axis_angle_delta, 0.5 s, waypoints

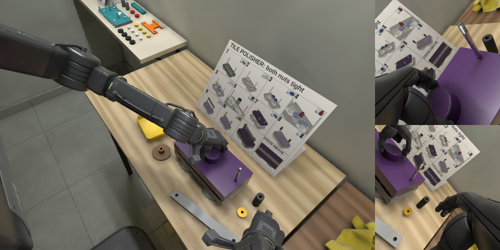R 403 -230 172, 0 1 -100, 96 26 0, 72, tips 13 -3 104, 20 82 105, 5 82 105, -8 34 56, -18 33 50. L 500 7 109, 1 1 -100, -96 27 -1, 46, tips 12 -10 105, 20 -68 105, 5 -69 105, -9 -36 47, -18 -35 42. Base. Camera 213 -239 724, 38 49 -79, 80 -60 0

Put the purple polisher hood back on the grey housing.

right position: 0.8 0.3 -0.5; rotation: 0.08 0.06 -0.99 0.5; gripper: 7.1; thumb: 0.0 0.2 0.0; index: 0.0 -0.1 0.0; middle: 0.0 -0.1 0.0; little: 0.0 0.0 0.0
left position: 0.0 0.0 -1.1; rotation: 0.22 -0.92 0.32 0.2; gripper: 3.2; thumb: 0.2 -2.1 -0.4; index: -0.1 1.1 -0.1; middle: 0.1 1.0 -0.2; ring: 0.0 0.1 0.0; little: 0.0 0.0 0.0
base: 0.0 0.0 0.0
